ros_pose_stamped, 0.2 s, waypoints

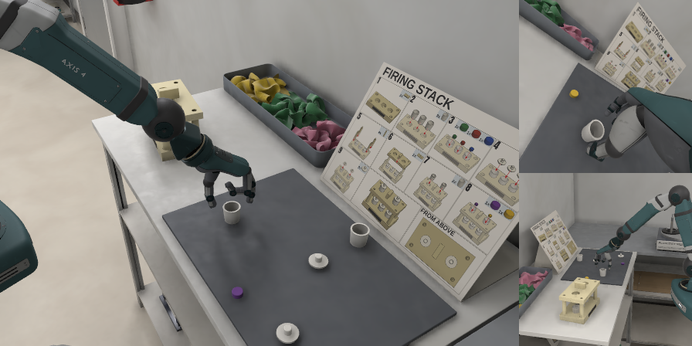R 458 -302 63, 0 0 -100, 78 -63 0, 40, tips 15 9 124, 15 85 126, 6 43 74. Base. Camera -92 -845 688, 62 52 -59, 65 -76 0
pose: {position: {x: 0.4585, y: -0.3018, z: 0.0630}, orientation: {x: -0.903, y: -0.431, z: -0.001, w: 0.000}}
gripper: {position: 0.0397}
thumb: {thumb_x: 0.0153, thumb_y: 0.0092, thumb_z: 0.1244}
index: {index_x: 0.0150, index_y: 0.0845, index_z: 0.1256}
middle: {middle_x: 0.0065, middle_y: 0.0433, middle_z: 0.0743}
base: {forward: 0.0000, left: 0.0000, turn_left: 0.000}

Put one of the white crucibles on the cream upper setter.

pose: {position: {x: 0.4585, y: -0.3018, z: 0.0510}, orientation: {x: -0.902, y: -0.431, z: -0.001, w: 0.001}}
gripper: {position: 0.0338}
thumb: {thumb_x: 0.0153, thumb_y: 0.0132, thumb_z: 0.1244}
index: {index_x: 0.0150, index_y: 0.0805, index_z: 0.1256}
middle: {middle_x: 0.0065, middle_y: 0.0433, middle_z: 0.0737}
base: {forward: 0.0002, left: 0.0000, turn_left: 0.000}
